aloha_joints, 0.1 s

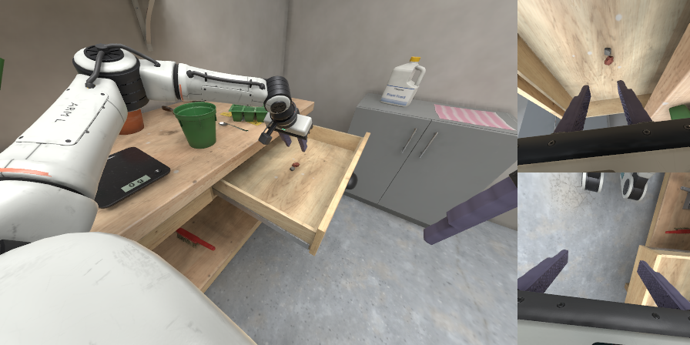R joints 102 45 -73 108 -68 100 -111, 400 -145 222, 0 21 -98, 0 98 21, 128. L joints 115 44 -118 92 77 -54 55, 659 255 151, 62 0 -78, 0 100 0, 50. Torso joints 204. Head 35 39. Camera 140 50 463, 63 45 -63, 58 -81 0
[2.012, 0.764, -2.057, 1.612, 1.338, -0.939, 0.963, 0.39, 1.784, 0.786, -1.277, 1.883, -1.191, 1.748, -1.941, 1.00, 0.204, 0.619, 0.680]

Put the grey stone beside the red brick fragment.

[2.068, 0.767, -2.015, 1.634, 1.391, -1.020, 0.943, 0.39, 1.784, 0.786, -1.277, 1.882, -1.192, 1.748, -1.941, 1.00, 0.204, 0.620, 0.681]
